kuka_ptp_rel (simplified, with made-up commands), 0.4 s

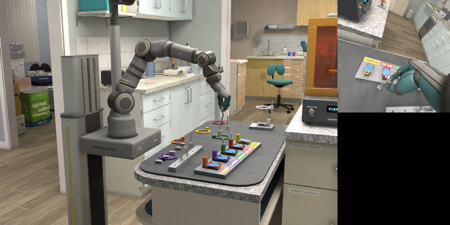R joints -54 25 -63 91 27 57 20, 529 54 191, -16 34 -93, 83 -46 -31, 2, tips 13 30 104, 14 51 105, 5 38 53. Torso joints 476. Base. Camera 973 -1457 481, -41 89 -19, 91 42 -1

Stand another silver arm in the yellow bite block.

PTP_REL {A1 -8.84, A2 6.52, A3 -6.47, A4 0.17, A5 -3.12, A6 -1.53, A7 21.61}
GRIP(0.3)
